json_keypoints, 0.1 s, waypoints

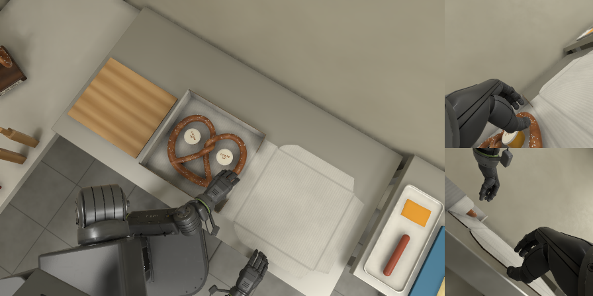R 422 -4 28, 49 56 -67, 44 50 74, 28, tips 13 19 104, 18 59 105, 3 59 105, -10 60 102, -23 62 92. L 388 238 99, 45 26 -85, -65 -56 -51, 24, tips 13 -21 105, 18 -57 106, 3 -57 105, -11 -58 102, -23 -60 92. Base. Camera 335 149 1153, 4 20 -98, 99 -17 0
{"right": {"points": [362.3, -71.2, 108.4, 411.0, -16.2, 10.5, 432.1, 7.9, 46.2], "thumb": [12.7, 18.8, 104.1], "index": [17.6, 59.5, 105.2], "middle": [3.4, 59.3, 105.2], "ring": [-10.4, 60.5, 102.3], "little": [-23.1, 61.9, 91.5]}, "left": {"points": [333.9, 207.0, 201.2, 373.9, 226.0, 87.6, 402.1, 250.6, 110.0], "thumb": [12.7, -21.1, 104.8], "index": [18.0, -57.4, 105.6], "middle": [3.4, -57.3, 105.4], "ring": [-10.9, -58.3, 101.9], "little": [-23.4, -60.1, 91.8]}, "base": [0.0, 0.0, 0.000]}

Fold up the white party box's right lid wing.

{"right": {"points": [361.1, -69.2, 108.7, 410.2, -14.9, 10.7, 431.8, 8.8, 46.5], "thumb": [12.8, 18.5, 104.2], "index": [17.6, 60.0, 105.4], "middle": [3.4, 59.2, 105.2], "ring": [-10.5, 60.4, 102.3], "little": [-23.0, 61.7, 91.5]}, "left": {"points": [267.1, 165.1, 199.9, 303.6, 184.7, 85.0, 329.1, 214.1, 106.8], "thumb": [12.6, -20.1, 104.9], "index": [18.0, -57.1, 105.8], "ring": [-11.0, -58.1, 102.0], "little": [-23.4, -60.0, 91.8]}, "base": [-0.4, 0.2, 0.000]}
